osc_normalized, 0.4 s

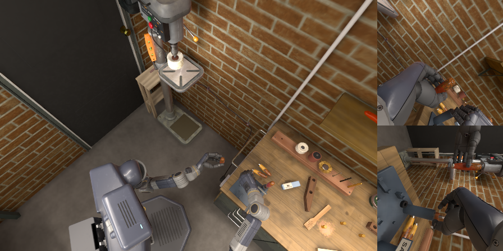R 641 32 119, 68 36 -64, -44 90 4, 17, tips 15 25 124, 15 69 126, 6 44 74, -10 40 66, -21 39 59. L 519 147 180, 90 -44 -1, -44 -90 0, 16, tips 15 -30 124, 22 -61 126, 4 -61 126, -13 -60 121, -28 -56 109. Base. Camera 252 -101 1295, 14 41 -90, 93 -36 -1

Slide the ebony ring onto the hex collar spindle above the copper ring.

[-0.186, -0.107, -0.252, -0.044, 0.096, 0.061, 0.65, 0.000, 0.000, 0.000, 0.000, 0.000, 0.000, 0.000, 0.000, 0.000, 0.000, 0.000, 0.000, 0.000, 0.000, 0.000, 0.000, 0.000, 0.000, 0.000, 0.000, 0.000, 0.96, 0.000, 0.000, 0.000, 0.000, 0.000, 0.000, 0.000, 0.000, 0.000, 0.000, 0.000, 0.000, 0.000, 0.000, 0.000, 0.000, 0.000, 0.000]
